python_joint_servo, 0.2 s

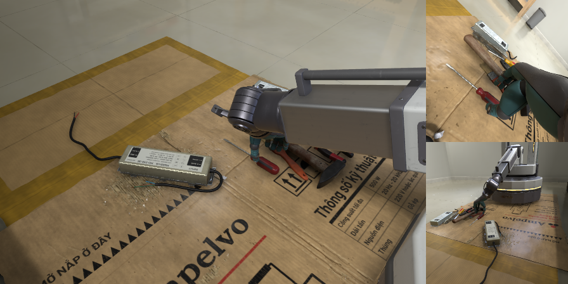R joints -2 67 150 -39 -70 102, 653 -89 62, 0 0 -100, 8 -100 0, 46, tips 15 17 122, 21 78 123, 4 78 123, -12 78 119, -27 80 107. Torso joints 10. Camera 325 434 655, 51 -53 -68, -72 -69 0
arm.servo_j([-0.035, 1.168, 0.150, -0.687, -1.227, 1.781])
arm.gripper.move(0.046)
arm.move_thumb(0.015, 0.017, 0.122)
arm.move_index(0.021, 0.078, 0.123)
arm.move_middle(0.004, 0.078, 0.123)
arm.move_ring(-0.012, 0.078, 0.119)
arm.move_little(-0.027, 0.080, 0.107)
torso.move(0.010)

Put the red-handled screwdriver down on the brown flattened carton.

arm.servo_j([-0.036, 1.167, 0.151, -0.692, -1.229, 1.787])
arm.move_middle(0.004, 0.079, 0.123)
